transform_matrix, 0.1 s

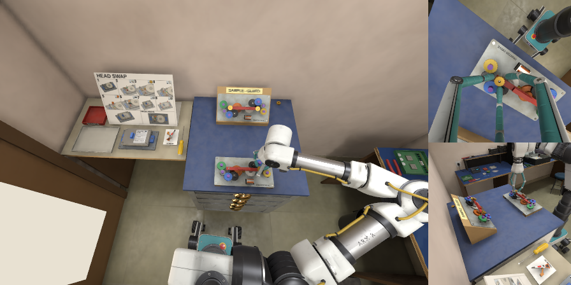R 445 -173 71, -1 0 -100, -17 99 0, 30, tips 0 -21 199, 19 11 199, -19 11 199. Base. Camera 111 1 907, 47 7 -88, 13 -99 0
matrix: -0.986 -0.166 -0.006 0.445 -0.166 0.986 0.002 -0.173 0.006 0.003 -1.000 0.071; gripper: 0.030; thumb: 0.000 -0.021 0.199; index: 0.019 0.011 0.199; middle: -0.019 0.011 0.199
base: 0.000 0.000 0.000

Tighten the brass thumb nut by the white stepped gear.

matrix: -0.742 -0.670 0.001 0.446 -0.670 0.742 0.003 -0.173 -0.003 0.002 -1.000 0.070
